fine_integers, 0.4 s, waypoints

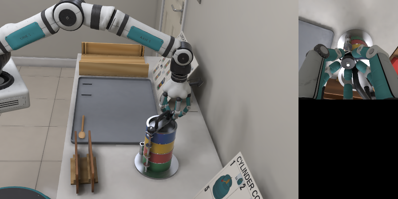R 647 -364 220, 0 0 -100, -86 -51 0, 33, tips 0 -25 146, 24 -8 147, 15 20 146, -15 19 146, -24 -8 146. Base. Camera -69 -1286 997, 46 71 -53, 87 -49 9
64716,-36385,21987,-27324,15477,64,3341,0,-2493,14635,2406,-753,14661,1486,1990,14634,-1470,1942,14636,-2359,-753,14608,0,0,0

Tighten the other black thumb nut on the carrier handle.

64617,-36334,21974,-27448,15255,77,2691,0,-2075,14673,2005,-661,14662,1215,1696,14672,-1264,1693,14634,-2064,-655,14608,1,2,0
